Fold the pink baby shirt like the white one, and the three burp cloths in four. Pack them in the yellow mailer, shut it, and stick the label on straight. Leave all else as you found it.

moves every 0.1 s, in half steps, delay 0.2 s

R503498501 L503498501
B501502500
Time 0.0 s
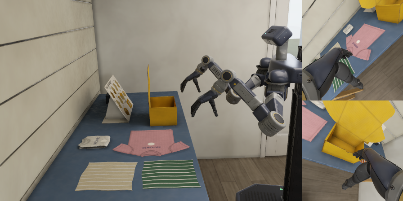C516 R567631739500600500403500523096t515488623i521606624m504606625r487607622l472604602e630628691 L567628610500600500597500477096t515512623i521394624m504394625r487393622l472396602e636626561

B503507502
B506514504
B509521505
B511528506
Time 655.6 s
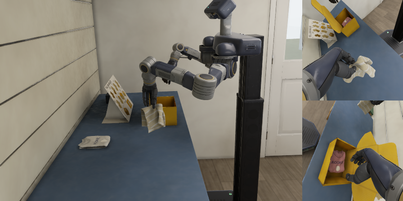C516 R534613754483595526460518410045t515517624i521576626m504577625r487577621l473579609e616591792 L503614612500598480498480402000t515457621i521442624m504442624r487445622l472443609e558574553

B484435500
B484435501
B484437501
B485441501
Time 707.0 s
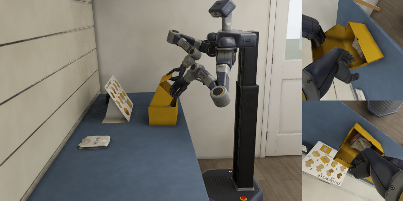C516 R530605753403517516517599498000t515540623i518553623m504554624r488553621l473553608e545543806 L539630705442578475517482403041t515482624i521426625m504425625r488425622l472423610e595608624

R501508502501502510500 L510470448504508488500t500503500i500496500m500496500r500496500l500496500
R503512501502500518500 L507468447504508488500t500503500
R503514501503500522500 L505466447504508488500t500504500i500496500m500496500r500496500l500496500
R503514503503502522500 L504466450506508487500
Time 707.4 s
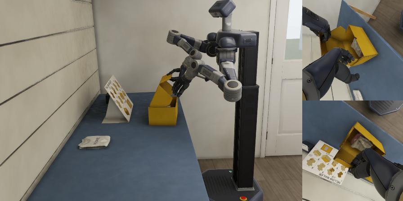C516 R530606753402510516510599499000t515540623i518553623m504554624r488553621l473553608e544544802 L542623693448583482509484402049t515485624i521421625m504421625r488420622l472418610e608598616

R503514503501502523500 L502466451506510487500t500505500i500496500m500496500r500496500l500496500
R503516503501500523500 L500466449505510490500i500497500
R501516504503500522500t503530484i502487495r500496498 L498466452505510490500t500505500i500495500m500496500r500496500l501498500
R501514504503500522500 L498464452504508488500t500503500i500497500r500497500l500498499
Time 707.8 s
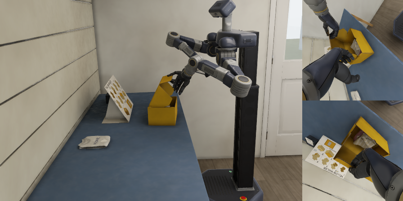C516 R531608752402494517494600501000t515540623i518553623m504554624r488553621l473553608e542547792 L542616682454588489500488401058t515490624i521417625m504417625r487416622l472413610e616593614

R499514503501502523500i501488495 L496464451504508488500t500504500i500495500m500495500r500495500l500496499
R499516504501502523500i500491496 L494464451504510488500t500503500l500497499
R499516504503500522500 L493464454504510488500t500505500i500495500m500495500r500495500l500497499
R499516504503500522500e501524455 L493464454502508489500l500497499
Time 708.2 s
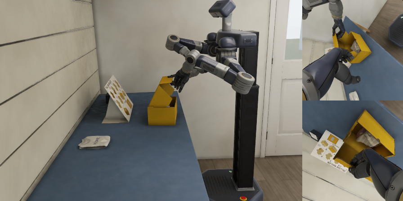C516 R531610752404478517478597503000t515540623i521553624m504554624r487553621l473553608e541553783 L541608671461592496492493401068t515494624i521411625m504412625r487411622l472409609e616588612

R499516504501502523500e508510442 L492464452504508488500t500505500i500496500m500495500r500496500l500496499
R499514503501502523500e516498429 L492462452504510488500t500504500i500497500r500497500l500496499
R497514503503500522500e522492423 L490462453504510488500t500505500i500496500m500496500r500495500l500496498
R497512503503500520500e524494428 L489466457503508490500
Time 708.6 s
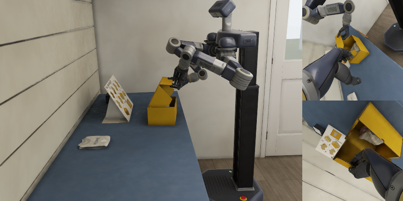C516 R531613752409462516462592505000t515541623i522553624m504554624r487553621l473553608e542556771 L540600660470595502484498401078t515500624i521407625m503406625r487406622l472406607e612582611

R499506503500500513500e519502456 L496480476r500498500l500498499
L500492494499502498500
R501500504
hold
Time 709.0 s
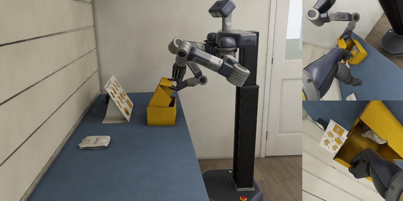C516 R530614752413453515454588506000t515541623i522553624m504554624r487554621l473553608e546555761 L538596654474596506480500402084t515503624i521404625m503404625r487403622l472403606e609578610

hold
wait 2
L502500506
hold
hold
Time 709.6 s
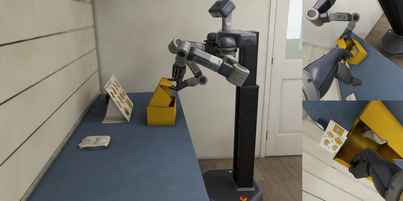C516 R530614753413453515454588506000t515541623i522553624m504554624r487554621l473553608e546555761 L538596654474597505480500402084t515503624i521404625m503404625r487403622l472403606e609578610

L503498501
hold
hold
L502498506502500499500
L500496513504502501500
